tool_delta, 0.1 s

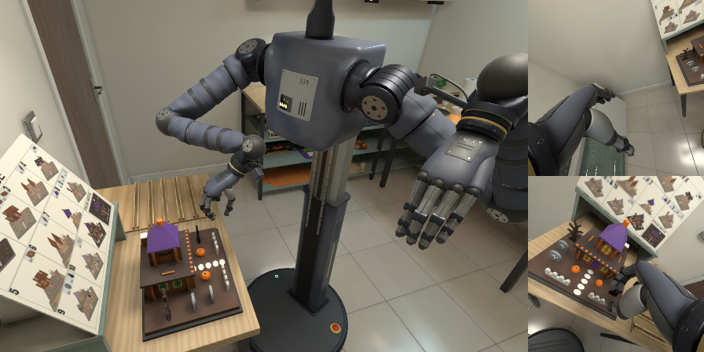R -115 566 679, -1 100 -5, -94 -2 -33, 27, tips 15 26 124, 24 68 126, 6 68 125, -10 40 66, -22 40 59. L 258 293 359, 0 100 0, 74 0 68, 96, tips 15 12 123, 21 -106 124, 4 -106 125, -13 -107 122, -28 -104 102. Base. Camera 731, 2 54 84, 100 -3 0

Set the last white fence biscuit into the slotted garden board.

R488499494501499500499t500500500i500500500m500500500r500500500l501499501 L499499501500500500500 B500500500
